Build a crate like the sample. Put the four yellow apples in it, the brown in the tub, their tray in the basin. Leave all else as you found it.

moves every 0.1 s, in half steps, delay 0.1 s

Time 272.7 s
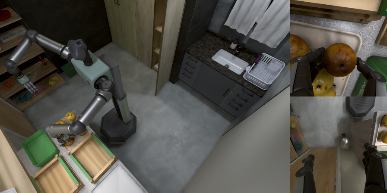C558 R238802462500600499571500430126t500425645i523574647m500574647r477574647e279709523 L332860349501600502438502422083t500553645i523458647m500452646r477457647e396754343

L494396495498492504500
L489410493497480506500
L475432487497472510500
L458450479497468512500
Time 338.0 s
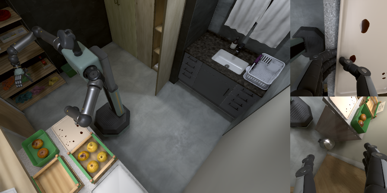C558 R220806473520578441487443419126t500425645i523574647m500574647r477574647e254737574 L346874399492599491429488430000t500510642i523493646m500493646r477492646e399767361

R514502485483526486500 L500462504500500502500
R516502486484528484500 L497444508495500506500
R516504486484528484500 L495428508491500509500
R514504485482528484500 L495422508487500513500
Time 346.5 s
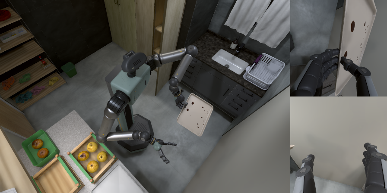C558 R559813315585517451451495413126t500425645i523574647m500574647r477574647e421819346 L597813418550581471571442460000t500511644i523494645m500494646r477494646e597718489

B502499508
B505497515
B511496529
B517495543
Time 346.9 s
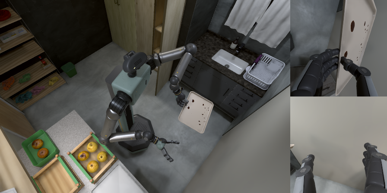C558 R565813318587517454455495411126t500425645i523574647m500574647r477574647e426819343 L598813422552581473572442463000t500511644i523494646m500494646r477494646e596718493

B521493553
B525492562
B528492569
B528492572
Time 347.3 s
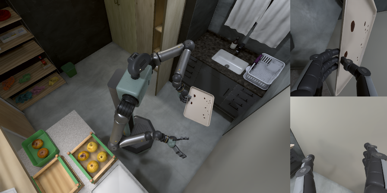C558 R591813327593517469469495405126t500425645i523574647m500574647r477574647e449819331 L607813435555581481577442474000t500511644i523494646m500494646r477494646e593718506

B528491574
B528492573
B527492570
B524493563
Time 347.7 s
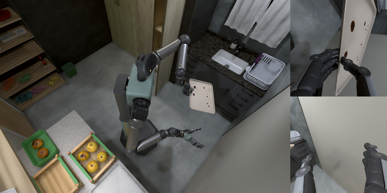C558 R623813348598517490491495401126t500425645i523574647m500574647r477574647e484819320 L615813456558581494581442492000t500511644i523494646m500494646r477494646e586718522

B522493557
B518494545
B513495534
B507498520
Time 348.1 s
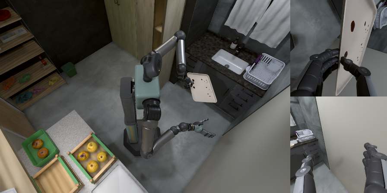C558 R644813368598517507508495400126t500425645i523574647m500574647r477574647e512819317 L618813474558581504581442506000t500511644i523494646m500494646r477494646e578718534

B503499508
hold
hold
hold
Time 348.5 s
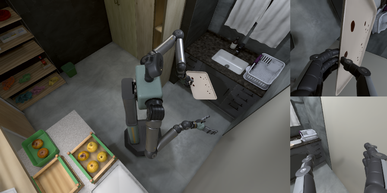C558 R648813373598517511512495401126t500425645i523574647m500574647r477574647e518819317 L618813478558581506581442509000t500511644i523494646m500494646r477494646e576718536

hold
hold
hold
hold
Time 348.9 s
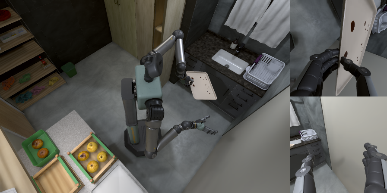C558 R648813373598517511512495401126t500425645i523574647m500574647r477574647e518819317 L618813478558581506581442509000t500511644i523494646m500494646r477494646e576718536

hold
B501500500
B504500502
B508500504
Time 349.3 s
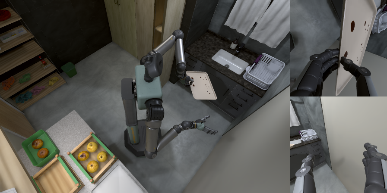C558 R648813373598517511512495401126t500425645i523574647m500574647r477574647e518819317 L618813478558581506581442509000t500511644i523494646m500494646r477494646e576718536

B512501506
Lr500509495 B516501507
B520501509
B523501510
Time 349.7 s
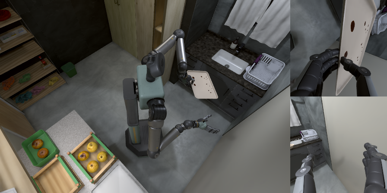C558 R654813376598517512513495401126t500425645i523574647m500574647r477574647e525819318 L622813480558581507581442511000t500511644i523494646m500494646r477494646e579718538

B527501512
B530502514
B534502516
B537502517
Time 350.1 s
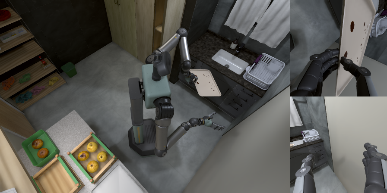C558 R666813383597517516517495402126t500425645i523574647m500574647r477574647e540819321 L631813486557581509580442513000t500511644i523494646m500494646r477494645e586718543

B540502518
B543503520
B546503522
B548503522
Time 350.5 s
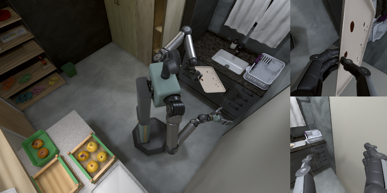C558 R686813395596517521522495403126t500425645i523574647m500574647r477574647e563819326 L644813496557581512579442518000t500511644i523494646m500494646r477494645e596718550

Lr500508497 B551503523
B554503525
B556504526
B556504526
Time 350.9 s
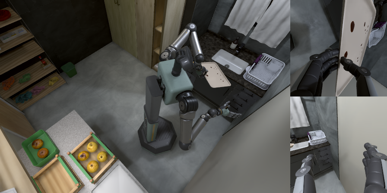C558 R709813413594517528529495405126t500425645i523574647m500574647r477574647e592819334 L660813510556581516578442523000t500511644i523494646m500494646r477494645e609718560

B559504527
B560504528
B560504528
B561504528
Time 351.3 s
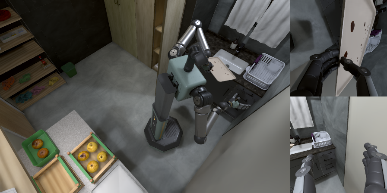C558 R735813435592517536537495407126t500425645i523574647m500574647r477574647e624819347 L678813528554581521576442530000t500511644i523494646m500494646r477494645e622718574

B563504529
B563504529
B562504529
B563504529
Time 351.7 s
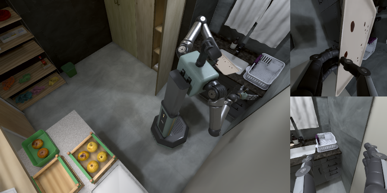C558 R760813460588517544545495411126t500425645i523574647m500574647r477574647e657819363 L695813548552581526573442536000t500511644i523494646m500494646r477494645e636718589

B562504528
B564504529
B562504528
B561504528
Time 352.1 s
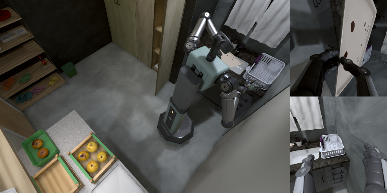C558 R782813487584517551553495415126t500425645i523574647m500574647r477574647e689819382 L711813570550581530569442543000t500511644i523494646m500494646r477494645e648718605

B559504527
B557504527
B555504526
B554504525
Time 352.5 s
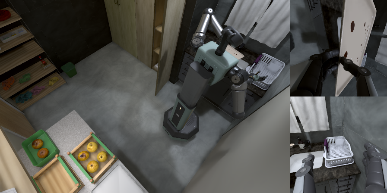C558 R802813516579517558560495420126t500425645i523574647m500574647r477574647e717819402 L724813592547581534566442548000t500511644i523494646m500494646r477494645e658718621

B551503523
B549503522
B546503522
B544502520
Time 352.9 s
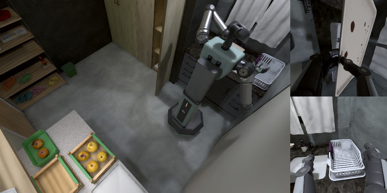C558 R817813542575517564565495424126t500425645i523574647m500574647r477574647e741819423 L733813612544581537562442553000t500511644i523494646m500494646r477494645e666718636

B542502519
B538502518
B535502517
B532502515
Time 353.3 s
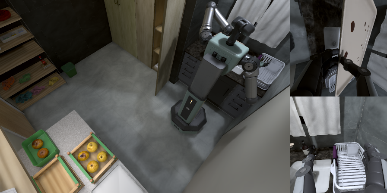C558 R826813561572517568569495428126t500425645i523574647m500574647r477574647e759819440 L739813626542581540559442556000t500511644i523494646m500494646r477494645e671718649

B528502512
B524501511
B521501510
B517501508
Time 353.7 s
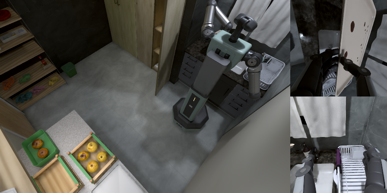C558 R834813579568517571573495431126t500425645i523574647m500574647r477574647e770819452 L744813640540581542556442559000t500511644i523494646m500494646r477494645e674718658

B513500506
B509500504
B506500502
hold
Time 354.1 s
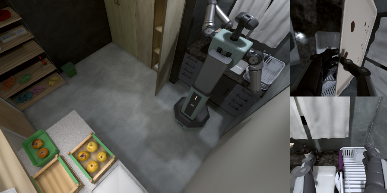C558 R837813586567517572574495433126t500425645i523574647m500574647r477574647e776819458 L746813645540581542555442560000t500511644i523494646m500494646r477494645e675718662

hold
hold
R502480502 L512494481498500504500
R507460509 L530492467491500507500
